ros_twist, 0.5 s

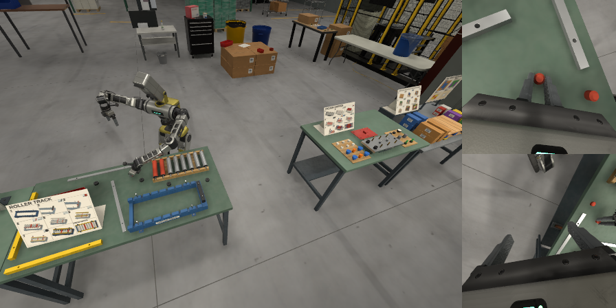R 330 -299 316, -1 0 -100, 26 97 0, 110. L 570 -25 18, 11 -56 -82, -98 -19 0, 21. Base. Camera 1254 1074 1314, -67 -22 -71, -35 94 3

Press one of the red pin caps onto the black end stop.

right_twist: {linear: {x: 0.000, y: 0.000, z: 0.000}, angular: {x: 0.00, y: 0.00, z: 0.00}}
right_gripper: {position: 0.110}
left_twist: {linear: {x: 0.002, y: 0.060, z: 0.088}, angular: {x: 0.00, y: 0.00, z: 0.19}}
left_gripper: {position: 0.000}
cmd_vel: {linear: {x: 0.000, y: 0.000}, angular: {z: 0.000}}
